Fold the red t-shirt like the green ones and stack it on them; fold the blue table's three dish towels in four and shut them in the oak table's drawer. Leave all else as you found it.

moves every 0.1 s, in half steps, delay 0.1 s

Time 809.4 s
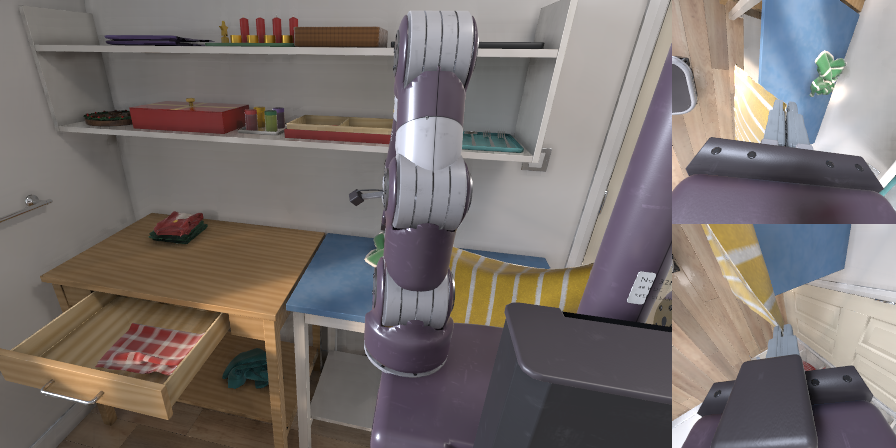C525 R653599419521585548518448583002e621500346 L533599449504585553523448582006e527500371

hold
hold
hold
hold
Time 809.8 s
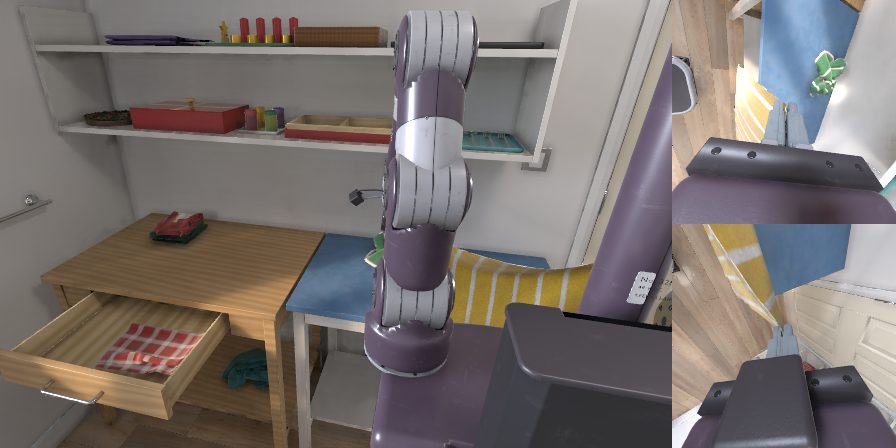C525 R653599419521585548518448583002e621500346 L533599449504585553523448582006e527500371

hold
hold
hold
hold
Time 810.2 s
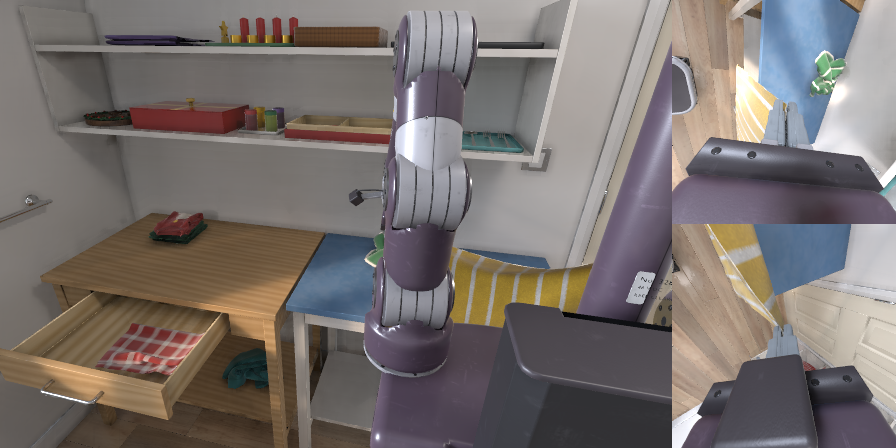C525 R653599419521585548518448583002e621500346 L533599449504585553523448582006e527500371

hold
hold
hold
hold
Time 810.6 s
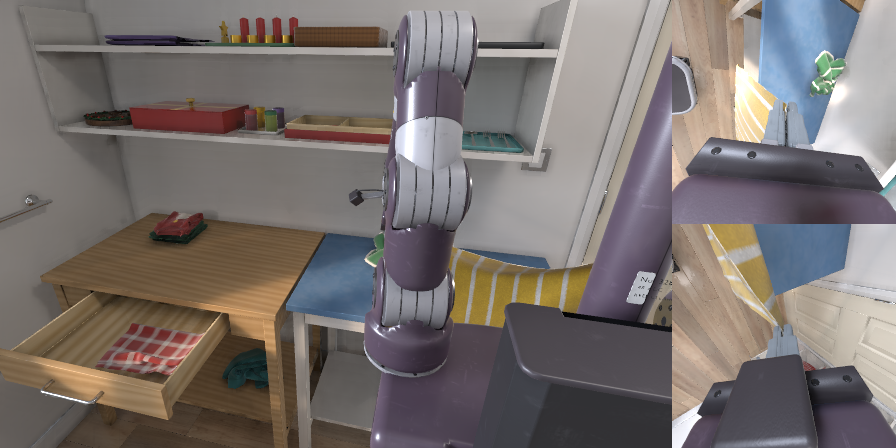C525 R653599419521585548518448583002e621500346 L533599449504585553523448582006e527500371

hold
R505520509504500499500 L501520508504500499500
R508542518507500496500 L502542518508500499500
R510552524509500495500 L504552524510500499500
R510554524510500497500 L504552524510500499500
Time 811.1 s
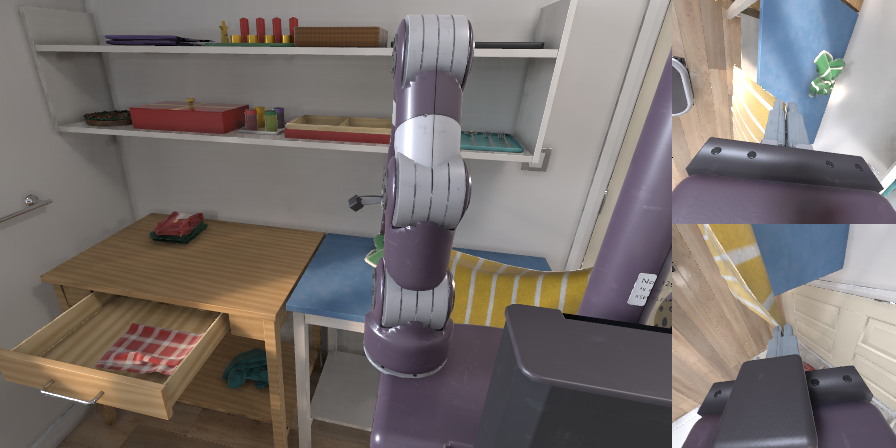C525 R654603421522583551517446582002e623502351 L533603450504583555523446581006e528501377

R509552522510500497500 L503550522510500499500
R509550520509500495500 L502550520510500499500
R509550520509498495500 L502550520510500499500
R506546519510498497500 L502546518510500499500
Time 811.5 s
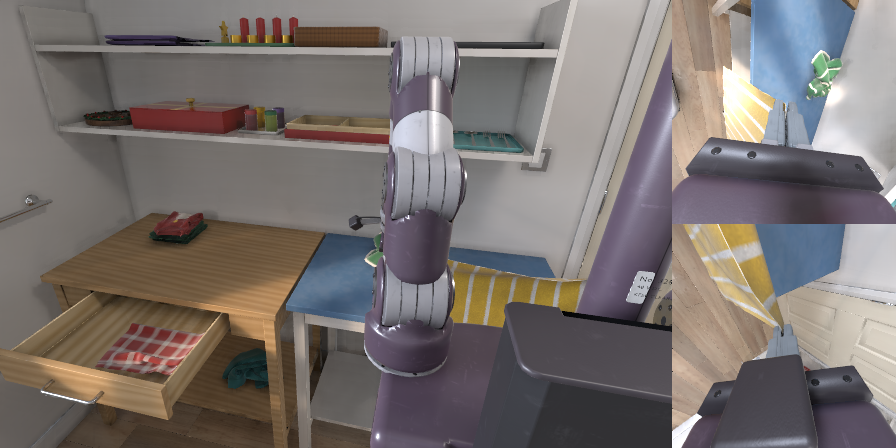C525 R656615426524580556516440579002e629507364 L534614456504580560523440577006e529506391

R504528511506500498500 L501528510
Re504508513 L499508503e500514500
hold
R498498494
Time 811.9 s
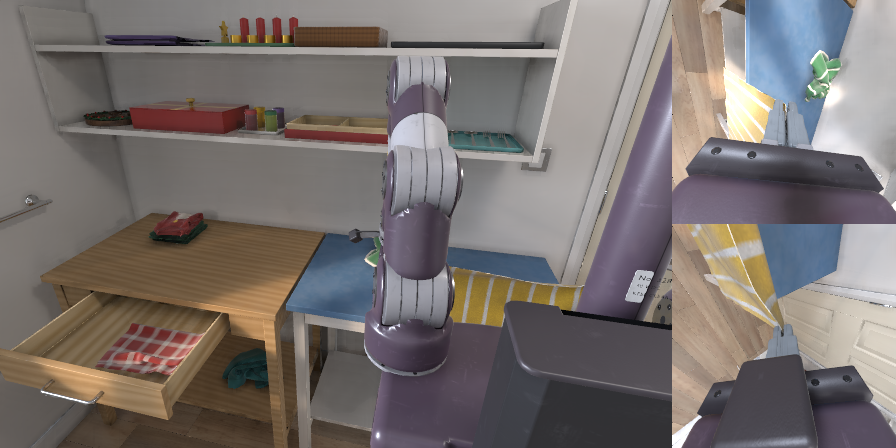C525 R657621430525577559515437576002e632512371 L534621459505577564522437574006e529512399

hold
hold
hold
B504500500
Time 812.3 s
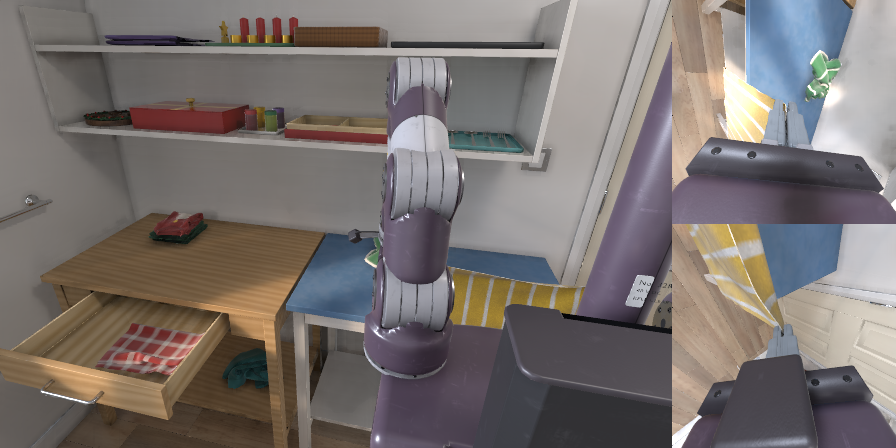C525 R657621429525577559514437576002e632512372 L534621459505577564522437574006e529512398

B515500500
B530501501
L503504510 B543501502
B549501502
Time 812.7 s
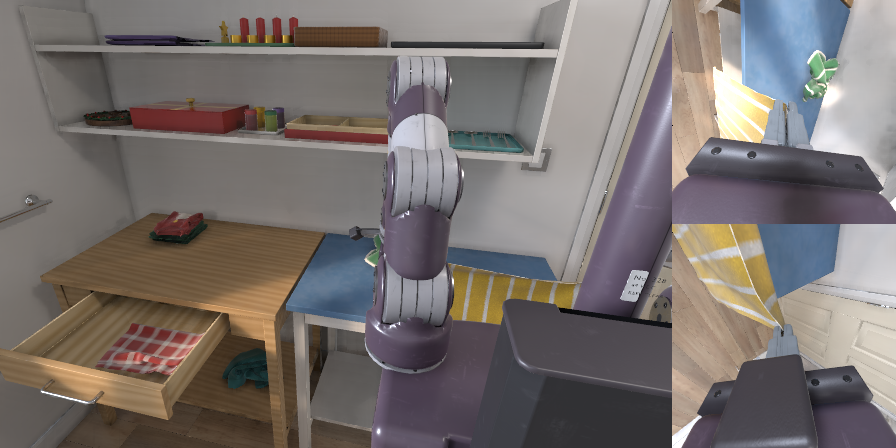C525 R657620432525576559514436576002e634512378 L534620461505576564522436574006e531512404

B549501501
B542501501
B529501501
B514500500
